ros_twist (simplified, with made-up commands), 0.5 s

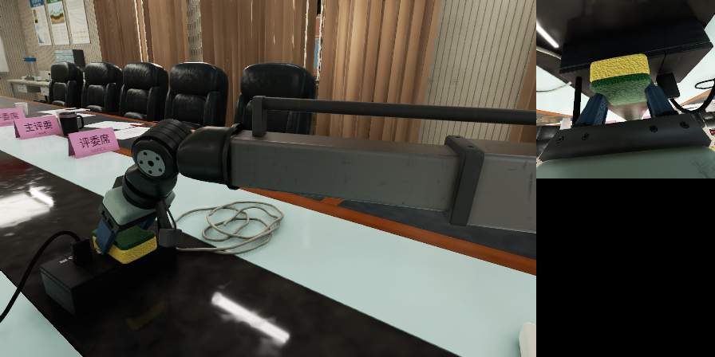R 519 959 80, 42 46 -78, -74 67 0, 59. Camera -5 790 359, 93 -15 -33, -15 -99 1

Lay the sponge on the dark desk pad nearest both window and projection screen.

twist: {linear: {x: 0.000, y: -0.001, z: 0.000}, angular: {x: 0.00, y: 0.00, z: 0.00}}
gripper: {position: 0.045}
